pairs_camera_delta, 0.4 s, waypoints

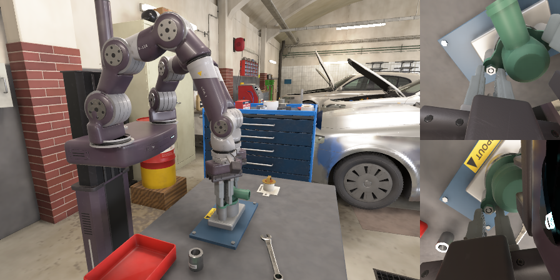R 41 176 714, 2 97 23, 89 -12 44, 18. L 69 153 813, 3 97 23, -89 13 -44, 18. Base. Camera 433, -2 -97 -23

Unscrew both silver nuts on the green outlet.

R: position x=-9 y=+0 z=+0 rotation rx=+1.1 ry=+51.5 rz=+12.3 | L: position x=+10 y=-1 z=+1 rotation rx=+1.1 ry=+51.8 rz=+12.5 | base forward=+0 left=+0 turn_left=+0.0
